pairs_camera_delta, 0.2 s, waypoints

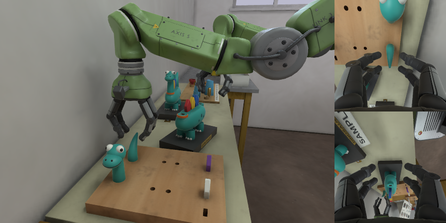R 168 -79 804, -21 98 -1, 85 18 -50, 64, tips 18 -40 146, 18 40 147, -18 40 147, -18 -40 146. L -86 51 548, -1 94 33, -98 -8 19, 40, tips 18 28 146, 18 -28 146, -18 -28 146, -18 28 147. Base. Camera 299, 1 -95 -33

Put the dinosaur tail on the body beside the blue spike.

R: position x=+1 y=+0 z=+0 rotation rx=+0.6 ry=+0.2 rz=-0.3 grip=-1 thumb thumb_x=+0 thumb_y=+0 thumb_z=+0 index index_x=+0 index_y=-1 index_z=-1 middle middle_x=+0 middle_y=-1 middle_z=-1 ring ring_x=+0 ring_y=+0 ring_z=+0 | L: position x=+1 y=+15 z=+5 rotation rx=+0.0 ry=-0.2 rz=+0.2 grip=-7 thumb thumb_x=+0 thumb_y=-4 thumb_z=-1 index index_x=+0 index_y=+5 index_z=-1 middle middle_x=+0 middle_y=+5 middle_z=-1 ring ring_x=+0 ring_y=-6 ring_z=-1 | base forward=+0 left=+0 turn_left=+0.0
